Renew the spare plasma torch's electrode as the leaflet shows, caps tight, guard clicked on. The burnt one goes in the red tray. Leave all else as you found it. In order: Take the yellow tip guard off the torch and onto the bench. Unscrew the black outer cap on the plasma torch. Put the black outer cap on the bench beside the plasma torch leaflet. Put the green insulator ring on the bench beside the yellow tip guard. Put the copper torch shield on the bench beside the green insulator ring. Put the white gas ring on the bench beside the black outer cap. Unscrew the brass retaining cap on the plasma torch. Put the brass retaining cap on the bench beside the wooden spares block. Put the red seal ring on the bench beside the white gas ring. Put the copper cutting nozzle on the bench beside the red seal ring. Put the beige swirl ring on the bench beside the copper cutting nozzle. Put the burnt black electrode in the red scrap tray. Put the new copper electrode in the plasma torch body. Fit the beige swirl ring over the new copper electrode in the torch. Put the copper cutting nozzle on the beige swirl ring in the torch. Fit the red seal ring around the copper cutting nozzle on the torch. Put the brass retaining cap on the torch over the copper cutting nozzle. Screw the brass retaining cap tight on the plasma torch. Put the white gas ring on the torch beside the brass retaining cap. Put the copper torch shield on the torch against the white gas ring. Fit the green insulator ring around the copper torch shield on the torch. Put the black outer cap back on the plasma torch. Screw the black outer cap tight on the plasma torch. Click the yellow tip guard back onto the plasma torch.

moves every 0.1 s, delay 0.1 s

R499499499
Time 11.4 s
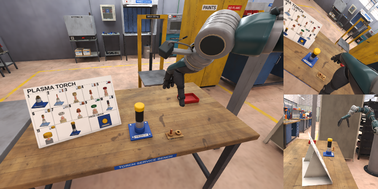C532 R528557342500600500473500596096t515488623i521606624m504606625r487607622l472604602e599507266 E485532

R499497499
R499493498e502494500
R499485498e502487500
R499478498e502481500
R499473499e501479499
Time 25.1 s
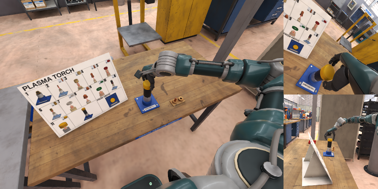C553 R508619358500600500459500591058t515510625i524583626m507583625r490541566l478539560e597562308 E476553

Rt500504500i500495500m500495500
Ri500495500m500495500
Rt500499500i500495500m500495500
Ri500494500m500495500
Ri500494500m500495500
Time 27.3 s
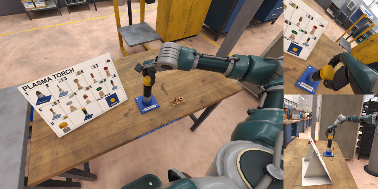C553 R510608359500600500458500591043t515514625i524573626m506571625r490541557l479541551e599559307 E476553

R540497514
R544516515
R544530515t501522496i499487497r500501500l500501500
R542535515t502524495i499486497m500490497
R540537514t502527494i498485496m500489496
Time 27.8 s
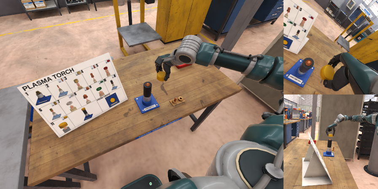C553 R530613367500600500458500591043t515514624i524573626m506571625r490542556l478542551e608557295 E476553

R540538513500500500500t502528494i498484496m500488496
R541537513
R541537514
R540536514
R540537514
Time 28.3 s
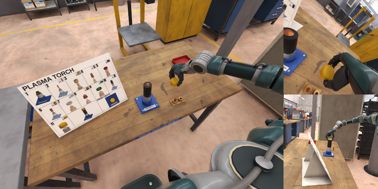C553 R549631374500600500458500591043t515514624i524573626m506571625r490543556l478542551e610557291 E476553

R540537514
R540536513
R537533512
R532530511e492509511
R523524507
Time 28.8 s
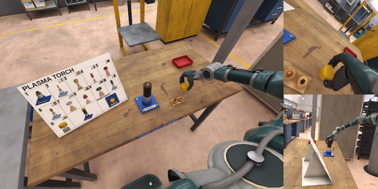C553 R570650382500600500459500591043t515514624i524573626m506571625r490543556l478542551e608561294 E476553

R514517505
R507511500
R501505499t502521497i499488498m500492498r500501499
Rt502520497
hold
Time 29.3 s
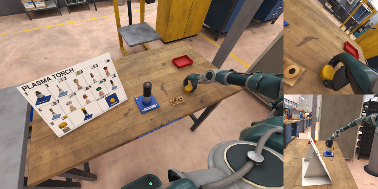C553 R578659385500600500459500591043t515514625i524573626m506571625r490543556l478542551e606564297 E476553

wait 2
Rt501516498i498491498m500494498
Rt500505500i499497500m500498500
Rt500499500i500501500m500501500
Rt500499500i501501500
Rt500499500i500502500m500502500
Rt500498500i500502500m500503500
Rt500495500i500507500m500508500r500499501l500499501
Rt500492500i500512500m500513500r500497503l501498504
Rt500493500i500512500m500513500r500498506l500499503
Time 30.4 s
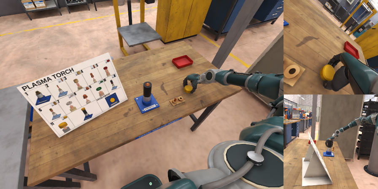C553 R577659384500600500459500591055t515508625i524579626m506578625r490543556l478542551e606564297 E476553

Rt500497500i499507499r500499504l501498506
Rr500501505l500500503
Rt500501500r500499505l500500503
Rl500500502
Rr500499503
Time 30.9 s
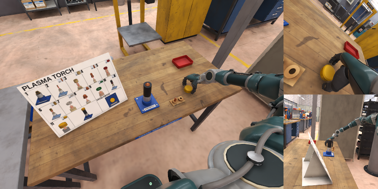C553 R577659384500600500459500591069t515504625i524588625m506589625r490541564l478540557e606564297 E476553

hold
Rl501500501
hold
hold
R498498498l500499501
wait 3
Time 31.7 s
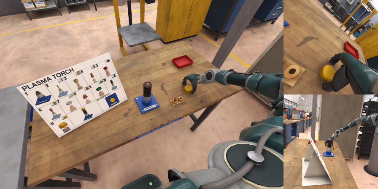C553 R577659384500600500459500591069t515504625i524588625m506589625r490540566l478539560e606564297 E476553

R499500498
R499502498
R498503498
R498503499
R498503499
R498498498
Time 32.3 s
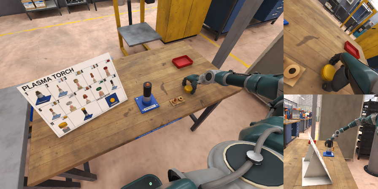C553 R577660385500600500459500591069t515504625i524588625m507588625r490540566l478539560e605564298 E476553

hold
hold
hold
hold
R499499498
hold
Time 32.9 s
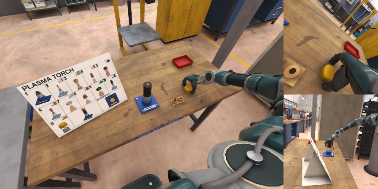C553 R577660384500600500459500591069t515504625i524588625m506589625r490540566l478539560e605564297 E476553

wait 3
R498498498
hold
R499497499
R499492499
R499485498
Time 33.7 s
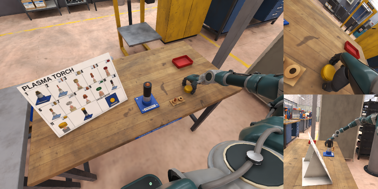C553 R577660384500600500459500591069t515504625i524588625m506589625r490540566l478539560e605564297 E476553

R498476498500502500500
R497469497500505500500
R488467494500509500500
R478470490500512500500
R469472488500514500500
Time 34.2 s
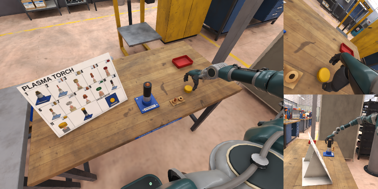C553 R575647383500600500467500594069t515504625i524588625m506589625r490540566l478539560e609558292 E476553

R463471486500516500500
R459469484500517500500
R457469483500518500500
R457468483500518500500
R457469483500517500500
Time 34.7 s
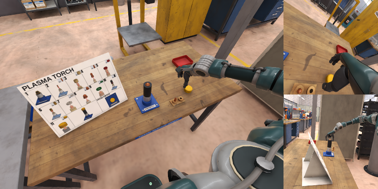C553 R558633377500600500492500600069t515504625i523588625m506589625r490540566l478539560e610557292 E476553

R457469483500517500500
R456469483500517500500
R456469483499517500500e477504530
R456470482499517501500e472500533
R455473482499517500500e466502536
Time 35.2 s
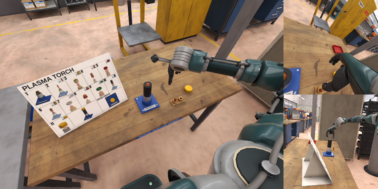C553 R536617369500600501523499597069t515504625i523588625m506589625r490540566l478539560e603559302 E476553

R453478481499517500500e458506538
R453487481499517500500e456507536
R457499482499517500500e454508532
R466510485499517500500e459508525
R479516490499517499500e469506517
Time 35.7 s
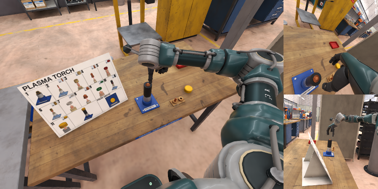C553 R514608360499600501551500586069t515504625i523588625m506589625r490540566l478539560e582562320 E476553

R490514495500514500500e480500510
R496509497500507500500e490496505
Re497494502
R499500498
hold
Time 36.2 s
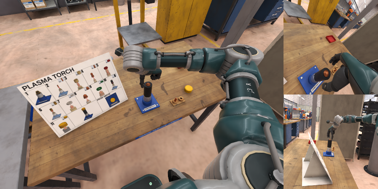C553 R508613357500600500566500575069t515504625i523588625m506589625r490540566l478539560e573561325 E476553

hold
hold
R500500499
hold
R500500499
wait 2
R500507498t500503500i500494500m500495500
R500514498
R501521497t500504500i500494500m500495500
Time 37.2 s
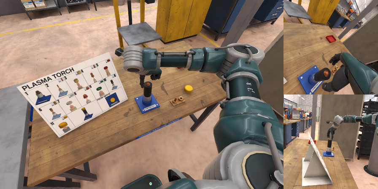C553 R508614357500600500566500575068t515505625i523587625m506588625r490540566l478539560e573561325 E476553

R501522497t500503500m500496500
R501517498t500503500
R500510499t500503500
R499504499t500499500
R499501498t500506499i500496500m500496499r500500499l501500499
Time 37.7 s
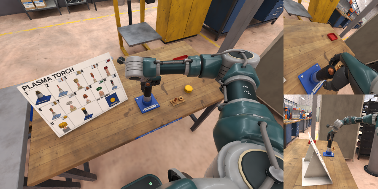C553 R509624357500600500566500575056t515510625i523582625m506582626r490540566l478539560e573566325 E476553

Rt500501500i500499500m500500499r500500499
Rt500506500i500497500m500498500
Rt500502500i500498500m500498500r500500501
Rt500505500i500495500m500496501r500500501
Rt500504500i500495500m500495500
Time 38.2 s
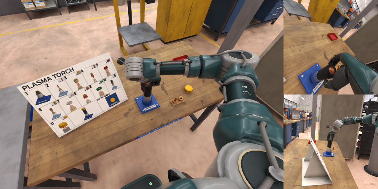C553 R509624357500600500566500575049t515514625i523578625m506579625r490540566l479539559e573566325 E476553

Rt500504500i500495500m500495500
Rt500504500i500495500m500495500
Rt500499500i500495500m500495500
Ri500501500m500495500
Rt500501500i500499500m500499500
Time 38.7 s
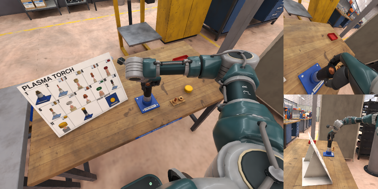C553 R509624357500600500566500575041t515516625i524573625m506571626r490540566l479539559e573566325 E476553

Rt501509499i500497499m500498499r500500499
Rt501514498i499493499m500495498r500500497l500500498
Rt501512498i499494499
Rt501512498i499493499m500494498r500500497l501500497
Rr500500497
Rr500500497l501501497
Rr500500497
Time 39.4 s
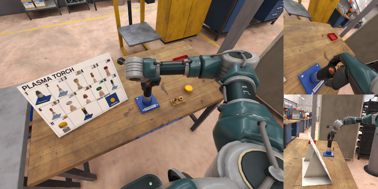C553 R509624357500600500566500575038t515519624i524572625m506571625r490540562l479539556e573566325 E476553

R499499499500499500500t501515497i499492498m500493498r500500497l500500498
R499499499500493500500t501523494i499488497m500489496l500500498
R500499499500485500500t502526494i499487497m500488496r500501498
R500499499500480500500t502527493i499486497m500488496
R499499499500478500500t500531491i499484496m499487495r499501498l500501499
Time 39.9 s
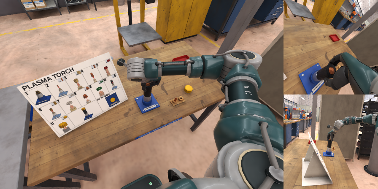C553 R509624357500600500558500581036t517519624i523572625m506570625r491540559l479540553e575565324 E476553

R498499500500474500500t497534489i498482495m499486495r499501498e521491489
R498499500500469500500t495536488i498481495
R499499500500464500500m501487495r500501499l500501499
R499500500500460500500t494535488r500502499
R499500500500456500500
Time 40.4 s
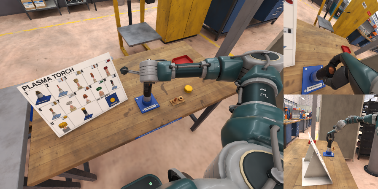C553 R509624357500600499514501599035t520520624i523572625m504568625r490541557l479541552e586562318 E476553

R500500499500457500500
R501500499500472501500m500484494
R501500499500489501500
hold
hold
